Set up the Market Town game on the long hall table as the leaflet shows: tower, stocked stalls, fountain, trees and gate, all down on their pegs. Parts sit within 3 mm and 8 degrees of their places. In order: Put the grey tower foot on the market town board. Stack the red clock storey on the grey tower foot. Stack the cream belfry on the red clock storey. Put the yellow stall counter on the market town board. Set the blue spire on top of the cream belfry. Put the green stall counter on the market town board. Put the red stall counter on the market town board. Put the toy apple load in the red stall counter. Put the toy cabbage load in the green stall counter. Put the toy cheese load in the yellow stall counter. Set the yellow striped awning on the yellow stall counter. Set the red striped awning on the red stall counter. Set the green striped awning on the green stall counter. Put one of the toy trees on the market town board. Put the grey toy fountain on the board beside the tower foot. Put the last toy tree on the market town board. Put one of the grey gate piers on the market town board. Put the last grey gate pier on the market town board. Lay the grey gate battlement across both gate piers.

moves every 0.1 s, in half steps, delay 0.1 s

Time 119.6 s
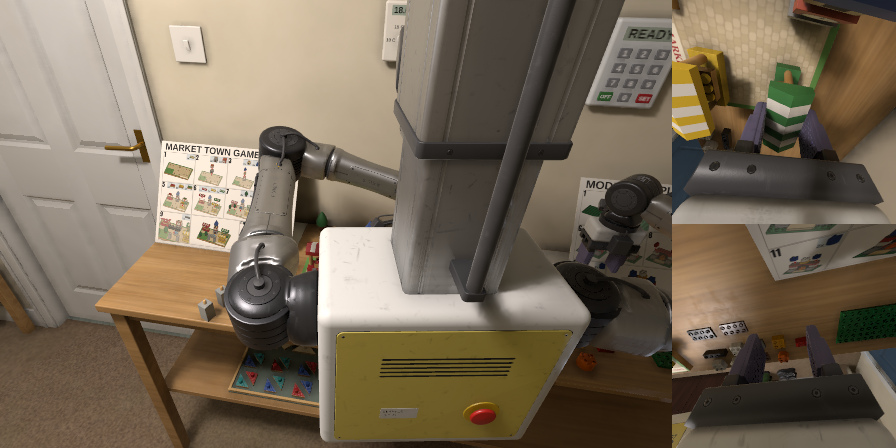C534 R648636409500600500598500482052e683606337 L549647425500600500517500599041e470584439

L500506500
hold
hold
L500500500
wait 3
R500480500 L500500500500500500512
R497454500
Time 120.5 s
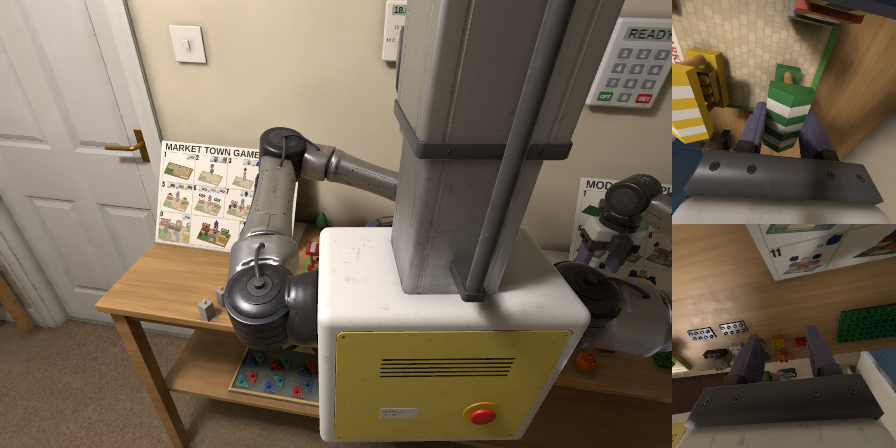C534 R648636409500600500598500482052e683606337 L549647425500600500517500599041e470584439

R491422495
R484404491
R485422490
R488452492
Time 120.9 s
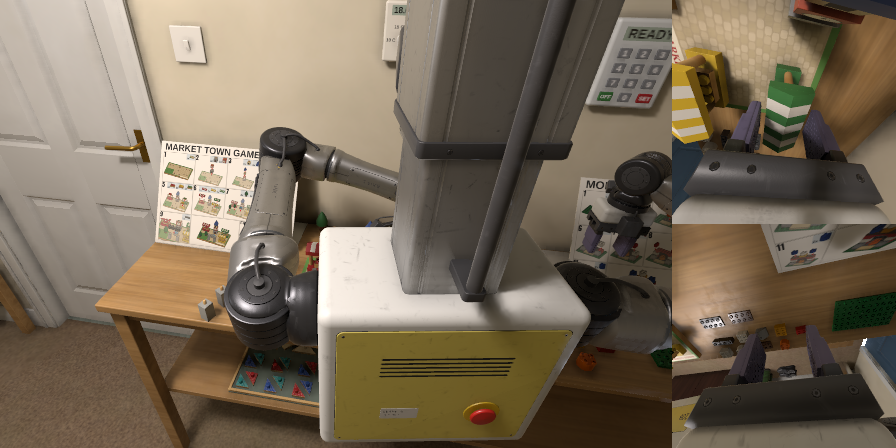C534 R646621407500600500598500482052e684605342 L549647425500600500517500599053e470584439

R488466492
R488468492
R490468494e500478506 Le500502500
R490468494e497468500
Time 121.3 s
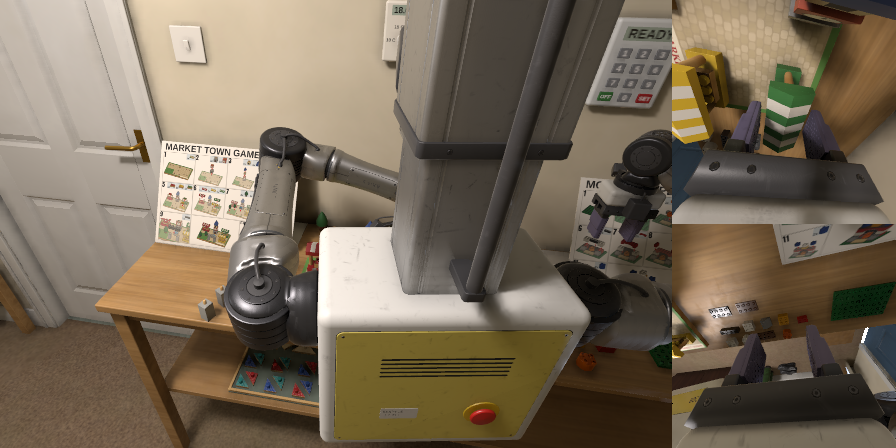C534 R643611406500600500598500482052e684603346 L549647425500600500517500599053e470584439

R488468492e497466500 Le500498500
R485468493e497470500 L500498500
R482468490e497470500 L500494500
R481464489e496466502 L500490500
